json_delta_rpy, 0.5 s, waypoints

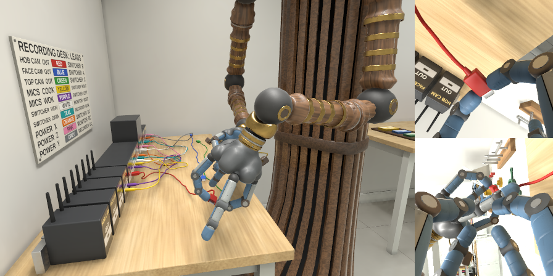R 436 0 176, 85 50 -16, -46 56 -69, 38, tips 0 -29 179, 28 0 179, 0 29 179, -29 0 179. L 569 88 122, 37 -36 -86, -63 58 -51, 16, tips 0 18 162, 116 0 177, 0 -18 161, -121 0 176. Base. Camera 918 526 436, -60 -76 -25, -78 63 -3

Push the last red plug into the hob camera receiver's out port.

{"right": {"position": {"x": 0.0, "y": -0.1, "z": 0.0}, "grip": 0.19, "thumb": {"thumb_x": 0.0, "thumb_y": -0.1, "thumb_z": 0.0}, "index": {"index_x": 0.1, "index_y": 0.0, "index_z": 0.0}, "middle": {"middle_x": 0.0, "middle_y": 0.1, "middle_z": 0.0}, "ring": {"ring_x": -0.1, "ring_y": 0.0, "ring_z": 0.0}}, "left": {"position": {"x": -16.4, "y": -18.8, "z": 20.0}, "rotation": {"roll": -13.9, "pitch": -11.2, "yaw": -10.9}, "grip": 0.01, "thumb": {"thumb_x": 0.0, "thumb_y": -4.4, "thumb_z": -3.0}, "index": {"index_x": 0.9, "index_y": 0.0, "index_z": -0.2}, "middle": {"middle_x": -0.3, "middle_y": 7.1, "middle_z": -4.6}, "ring": {"ring_x": 0.1, "ring_y": 0.0, "ring_z": 0.1}}, "base": {"forward": 0.1, "left": 0.1, "turn_left": 0.0}}
